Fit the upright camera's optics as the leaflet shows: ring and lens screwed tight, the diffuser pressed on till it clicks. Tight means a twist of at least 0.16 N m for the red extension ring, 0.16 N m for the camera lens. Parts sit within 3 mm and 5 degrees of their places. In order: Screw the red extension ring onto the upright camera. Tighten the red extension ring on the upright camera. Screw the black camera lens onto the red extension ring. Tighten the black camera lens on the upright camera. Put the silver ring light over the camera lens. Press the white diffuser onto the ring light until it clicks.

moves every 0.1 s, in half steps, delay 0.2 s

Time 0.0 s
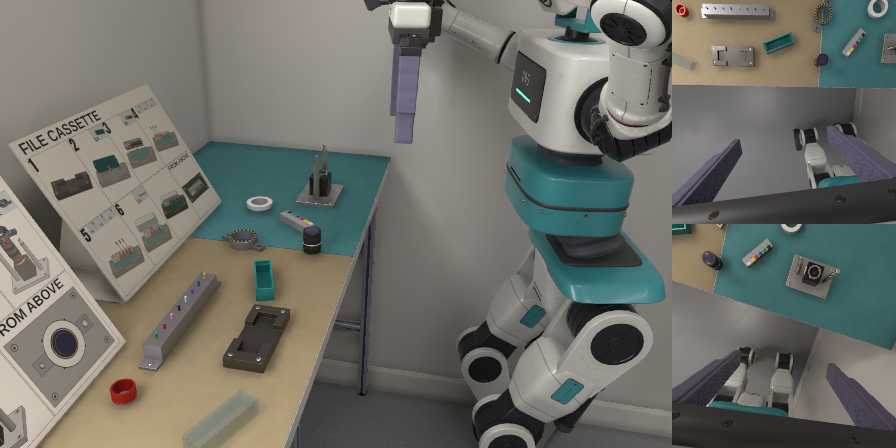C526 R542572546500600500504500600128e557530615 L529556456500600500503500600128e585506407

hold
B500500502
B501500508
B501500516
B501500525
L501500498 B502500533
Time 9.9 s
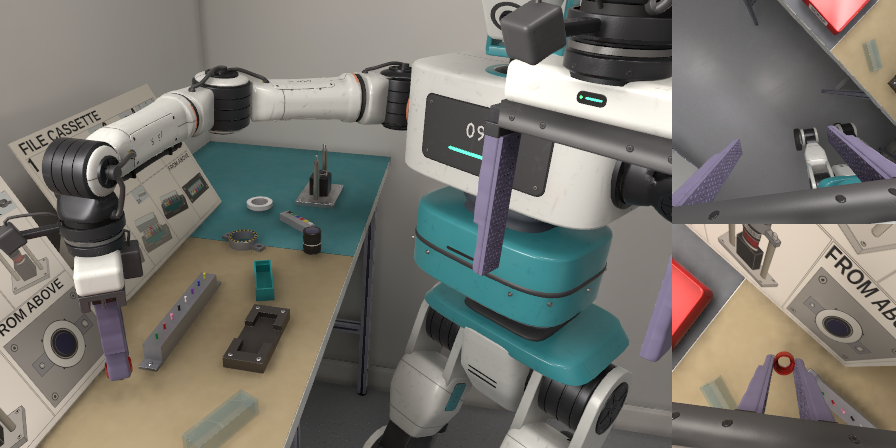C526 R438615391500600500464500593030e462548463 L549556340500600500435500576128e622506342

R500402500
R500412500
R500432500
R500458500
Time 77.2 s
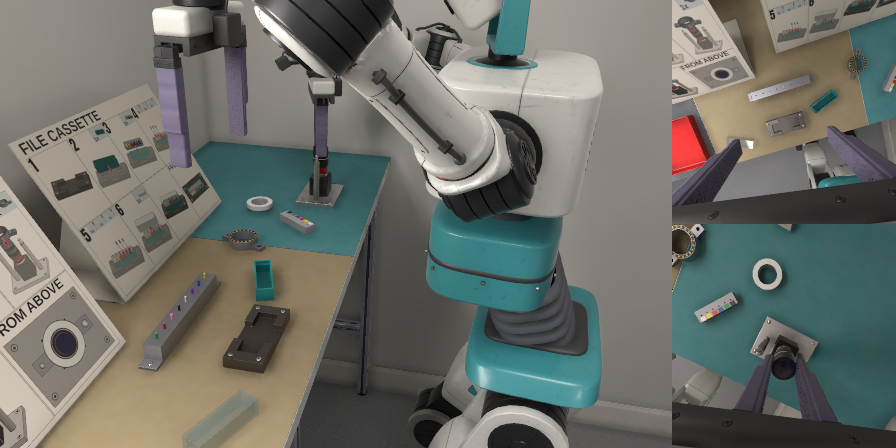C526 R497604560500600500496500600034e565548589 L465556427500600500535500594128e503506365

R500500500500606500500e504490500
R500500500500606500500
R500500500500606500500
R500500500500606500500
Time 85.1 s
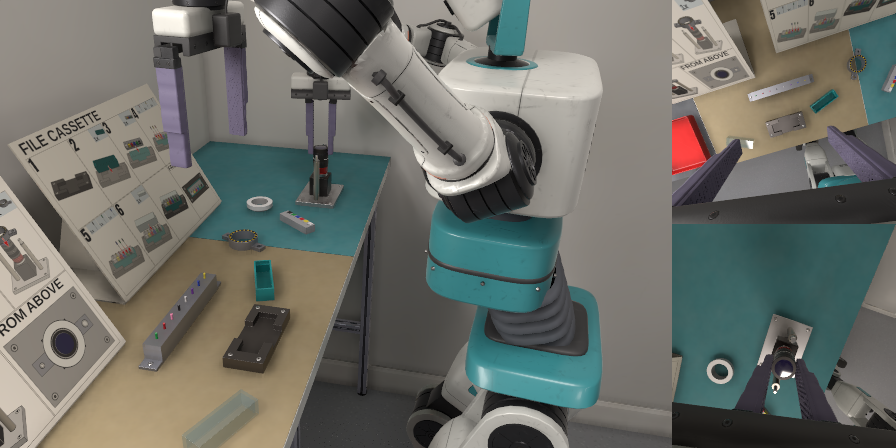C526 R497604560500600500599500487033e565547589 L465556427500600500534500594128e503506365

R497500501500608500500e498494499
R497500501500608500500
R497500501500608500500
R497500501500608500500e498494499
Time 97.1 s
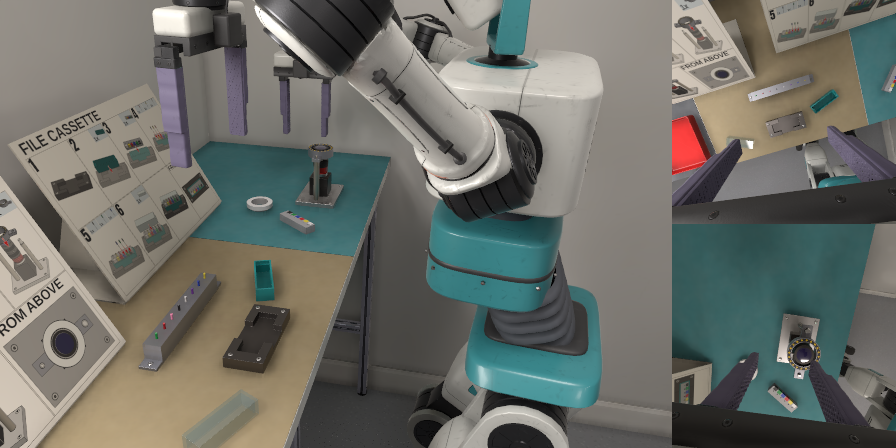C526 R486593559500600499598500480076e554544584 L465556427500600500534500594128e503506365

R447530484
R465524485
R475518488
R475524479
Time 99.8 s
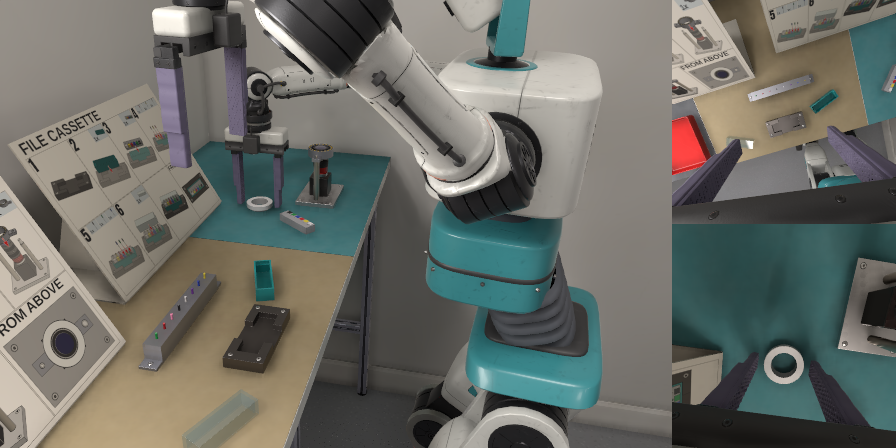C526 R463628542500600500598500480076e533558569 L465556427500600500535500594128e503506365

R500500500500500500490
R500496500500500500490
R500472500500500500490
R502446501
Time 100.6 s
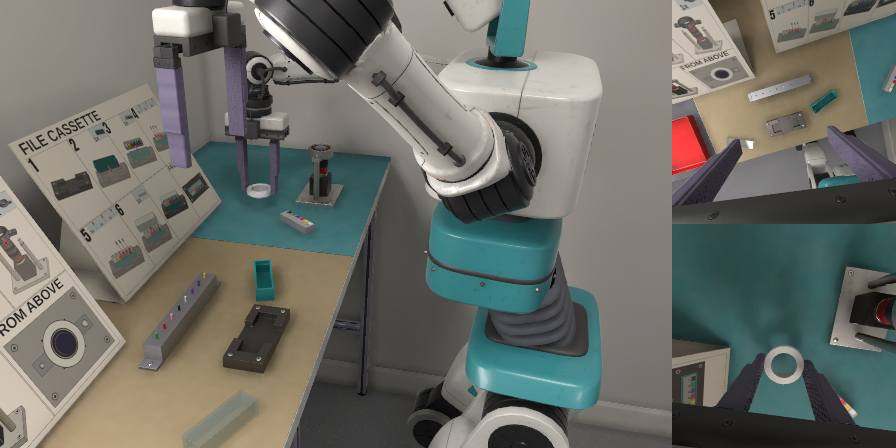C526 R464618543500600500598500480057e534553569 L465556427500600500534500594128e503506365

R569436537
R580446541
R585452544
R585456544
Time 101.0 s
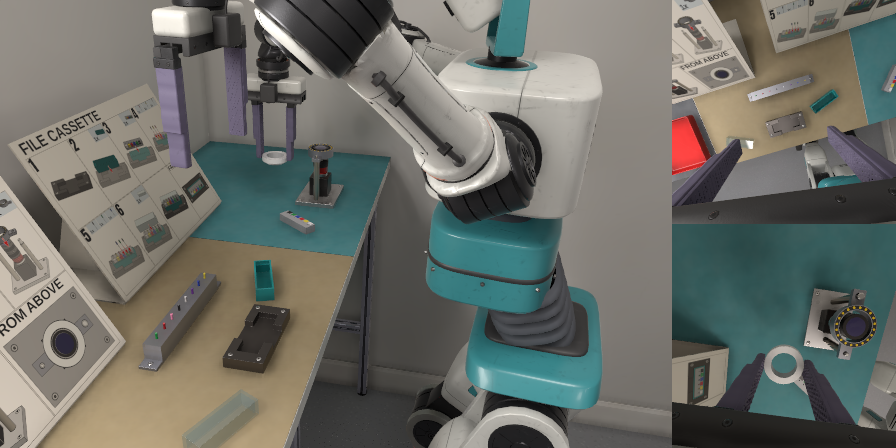C526 R474601548499600500598501480057e543546577 L465556427500600500535500594128e503506365

R576472541
R564490534
R539510520
R512518507
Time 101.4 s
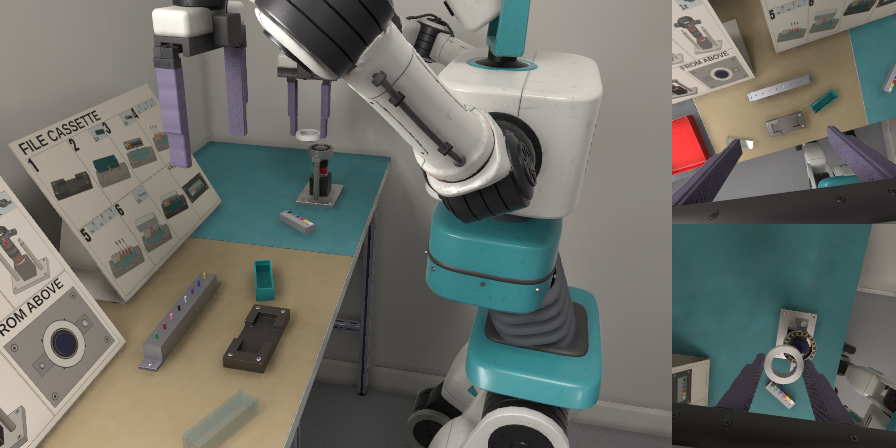C526 R492592558499600500598501480057e559544587 L465556427500600500535500594128e503506365

R500514500
hold
hold
hold
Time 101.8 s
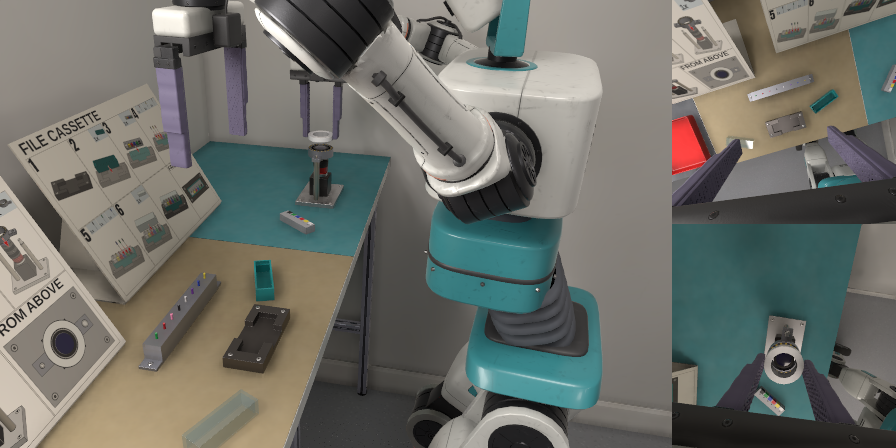C526 R497594560500600500598500480057e564546589 L465557427500600500534500594128e503506365

R500512500
R500522500
R500520500
R500514500
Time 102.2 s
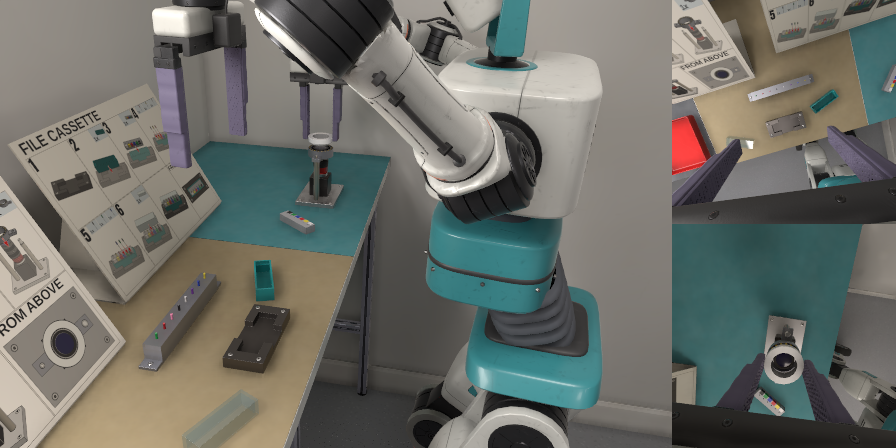C526 R497596560500600500598500481057e564546589 L465556427500600500534500594128e503506365

R500512500
R500510500
R500506500
hold
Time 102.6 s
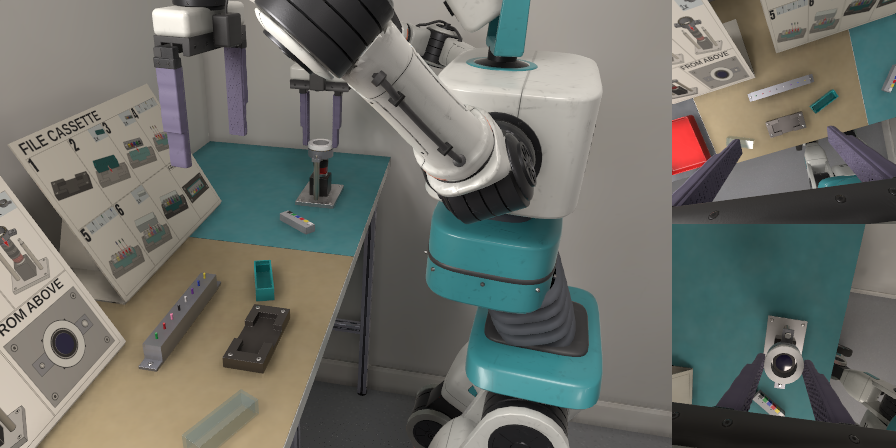C526 R497599560500600500598500480057e564547589 L465556427500600500535500594128e503506365

hold
R500508500
R500512500
R500516500
R500518500
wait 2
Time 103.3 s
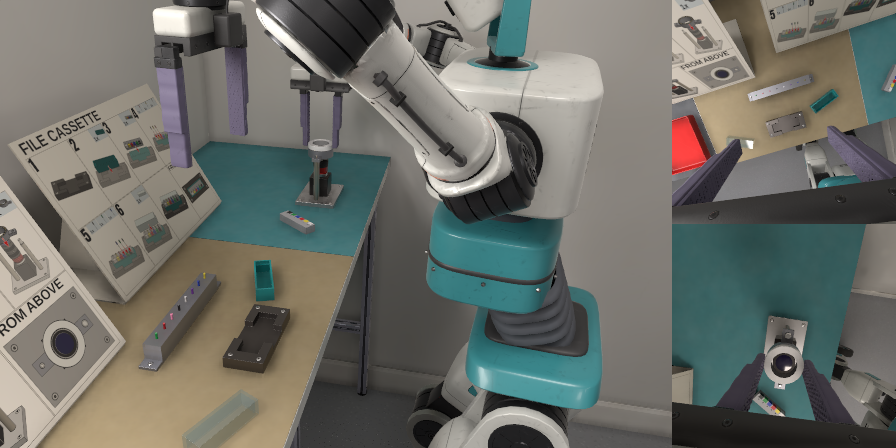C526 R497599560499600500598501480057e564548589 L465556427500600500535500594128e503506365

R500522500
R500524500
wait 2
R500514500
R500508500
R500500500
R500494500
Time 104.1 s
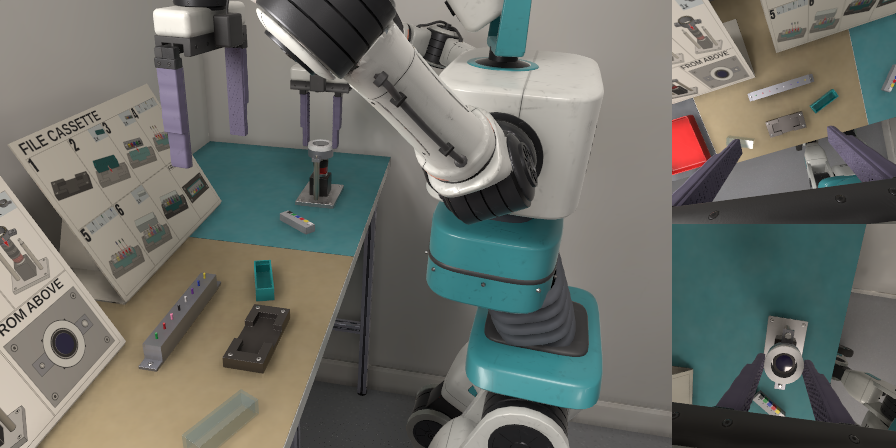C526 R497599560500600500598500480057e564548589 L465556427500600500534500594128e503506365

R500492500
hold
hold
hold
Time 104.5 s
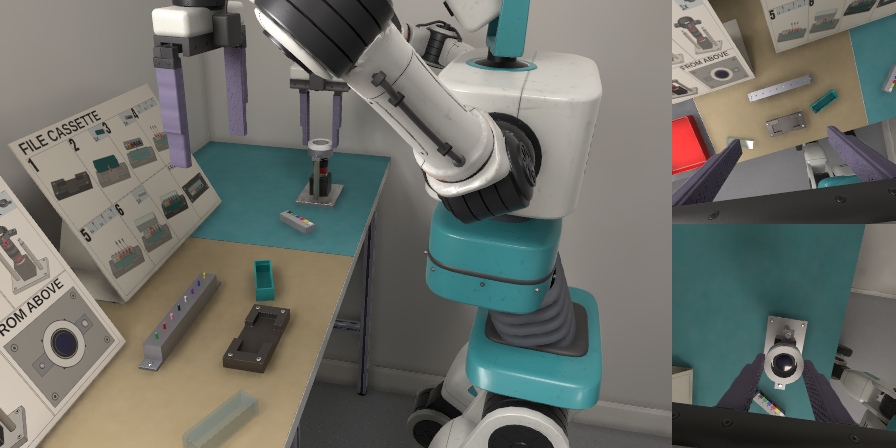C526 R497599560500600500598500480057e564548589 L465556428500600500535500594128e503506365

R500506500
R500510500
R500508500
hold
hold
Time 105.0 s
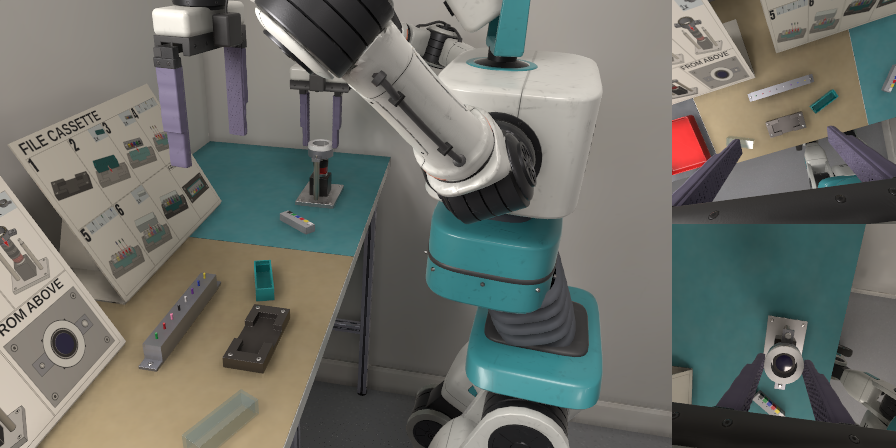C526 R497599560500600500598500480057e564548589 L465556427500600500535500594128e503506365

R500504500500500500515
hold
hold
hold
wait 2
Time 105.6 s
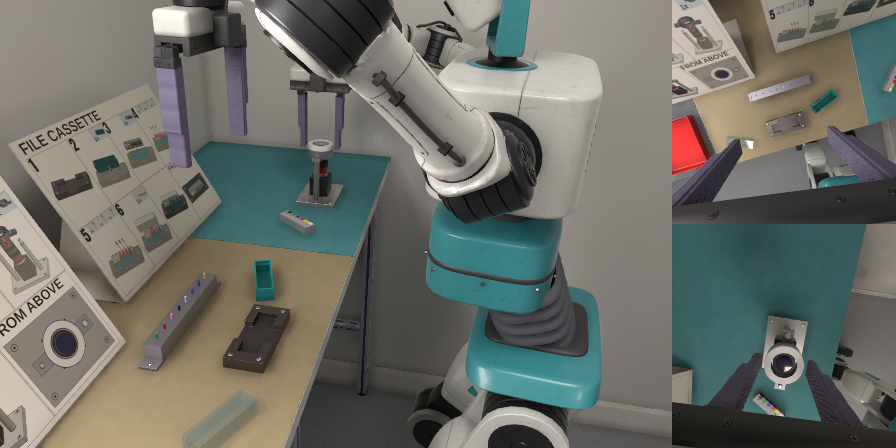C526 R497600560500600500598500480072e564548589 L465556427500600500534500594128e503506365

R500486500
R500462500
R512442495500500500540e499474497
R529434489500500500540e513466501
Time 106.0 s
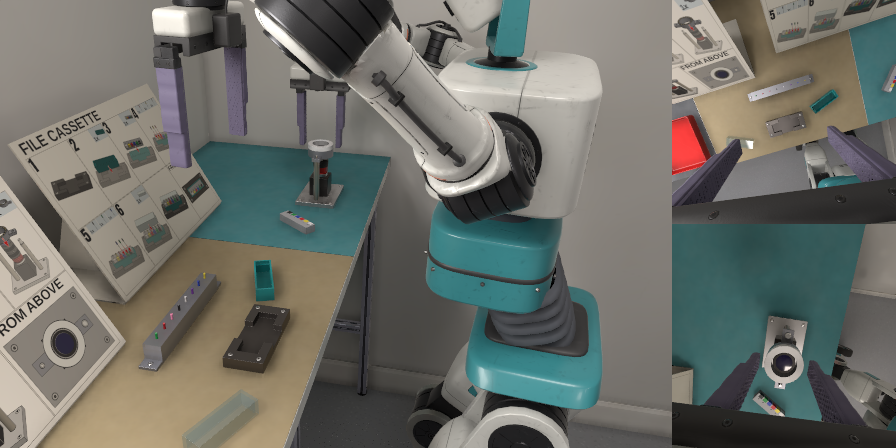C526 R497598560500600500598500480072e564548589 L465556428500600500534500594128e503506365

R555442481500500500540e534462505
R578458473501500498540e550472510
R590468468501500498540e553486512
R591472467498500499522e554492510
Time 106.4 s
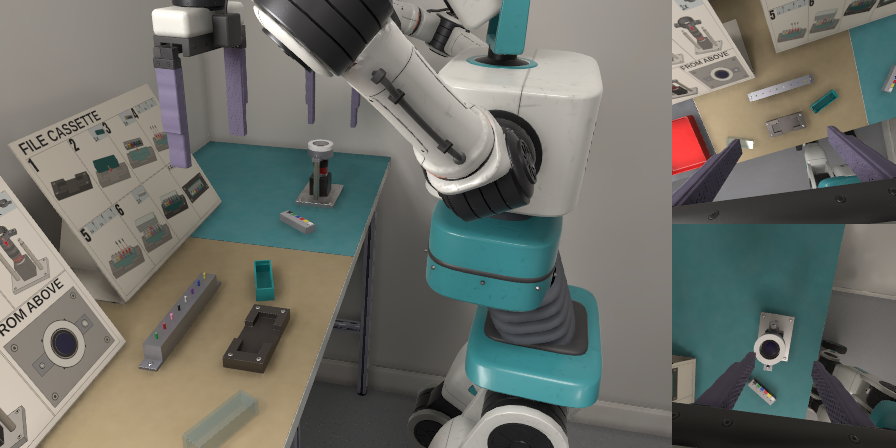C526 R505585557500600500598501480095e568541589 L465557427500600500534500594128e503506365

R581476470498500499500e546496508
R564482477
R541488484
R517496494
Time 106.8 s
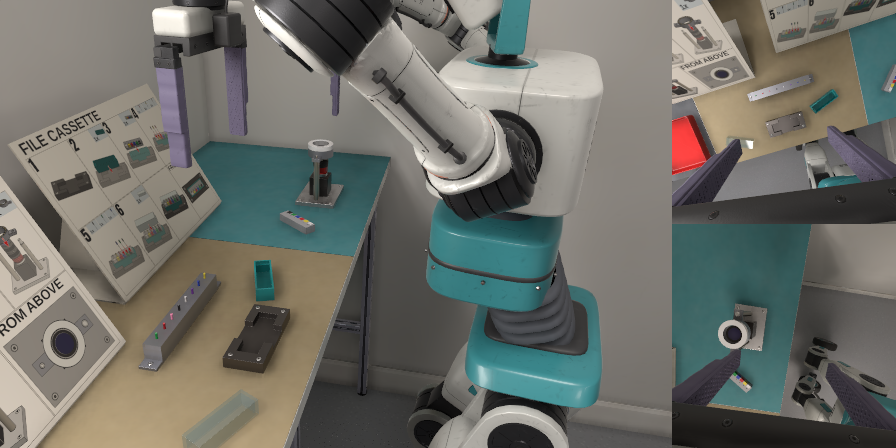C526 R524579550499600501598501481128e580539592 L465556427500600500535500594128e503506365

hold
hold
hold
hold
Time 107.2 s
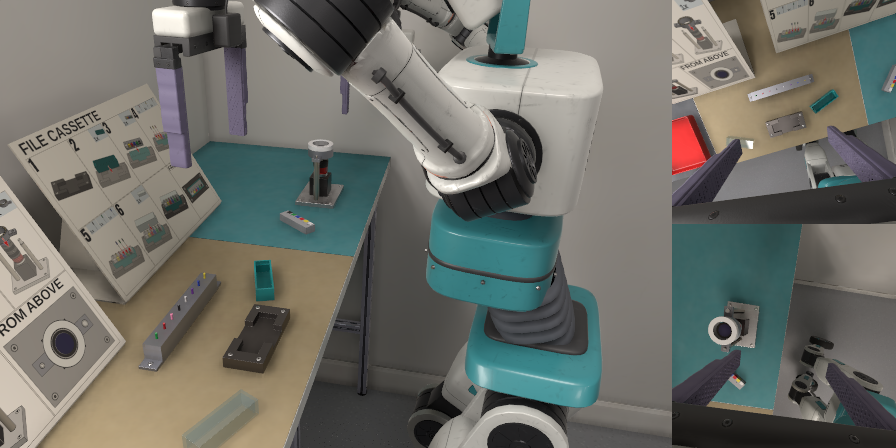C526 R527578549500600500598500480128e582539592 L465557427500600500534500594128e503506365

hold
hold
hold
hold
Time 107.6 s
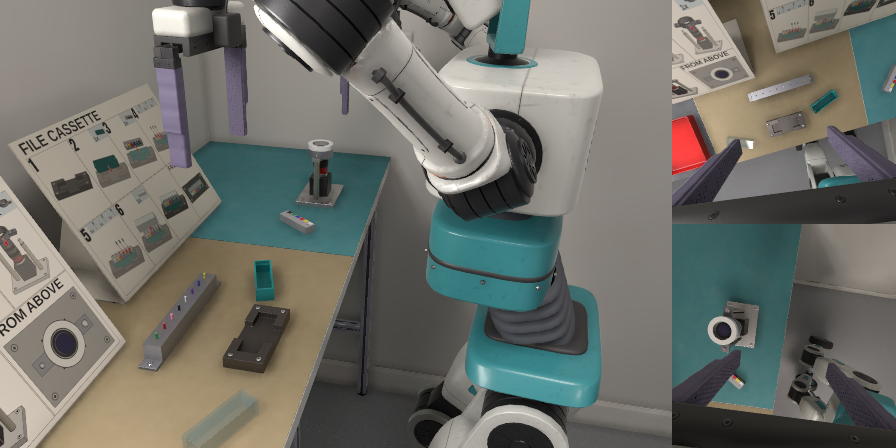C526 R527578549500600500598500481128e582539592 L465556427500600500534500594128e503506365

hold
hold
hold
hold
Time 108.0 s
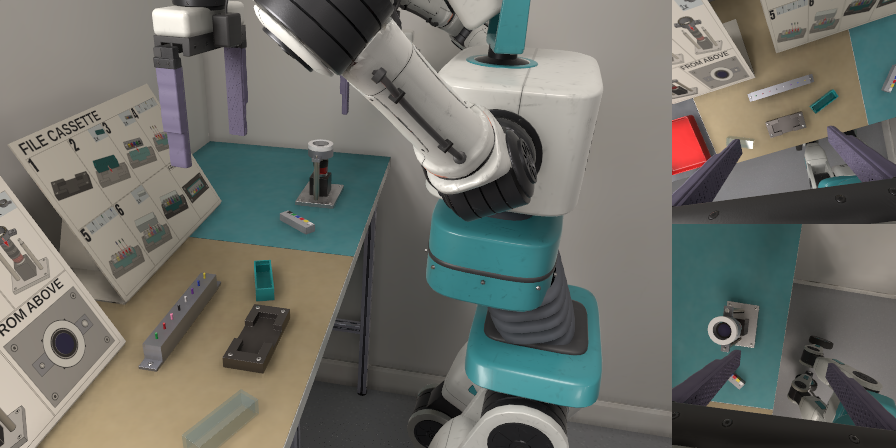C526 R527578549500600500598500481128e582539592 L465556427500600500534500594128e503506365

done
